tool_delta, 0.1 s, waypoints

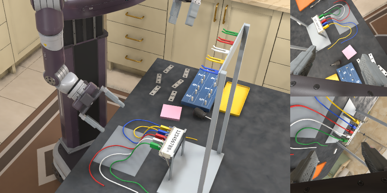R -77 897 990, 79 55 -27, 61 -66 44, 94. L 151 689 1265, -24 81 -54, -48 39 79, 94. Camera 1869, 2 63 77, 100 -4 0

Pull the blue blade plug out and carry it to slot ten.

R501530553503494443500 L500500500500500500500
